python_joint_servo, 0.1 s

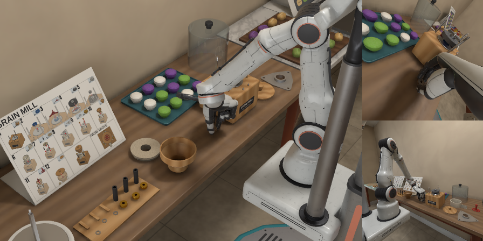R joints -19 4 138 -67 58 112, 452 -6 30, 0 1 -100, 34 -94 -1, 17, tips 21 48 176, 34 87 178, 9 86 178, -13 57 86, -30 57 77. Torso joints 456. Base. Camera -419 1211 1275, 50 -59 -63, -76 -65 1
arm.servo_j([-0.325, 0.077, 2.416, -1.168, 1.014, 1.958])
arm.gripper.move(0.017)
arm.move_thumb(0.021, 0.048, 0.176)
arm.move_index(0.034, 0.087, 0.178)
arm.move_middle(0.009, 0.086, 0.178)
arm.move_ring(-0.013, 0.057, 0.086)
arm.move_little(-0.030, 0.057, 0.077)
torso.move(0.456)
base.move(0.000, 0.000, 0.000)

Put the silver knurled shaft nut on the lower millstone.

arm.servo_j([-0.324, 0.040, 2.410, -1.149, 1.046, 1.903])
arm.gripper.move(0.002)
arm.move_thumb(0.023, 0.065, 0.170)
arm.move_index(0.032, 0.077, 0.175)
arm.move_middle(0.009, 0.077, 0.174)
arm.move_ring(-0.014, 0.058, 0.082)
arm.move_little(-0.030, 0.058, 0.074)
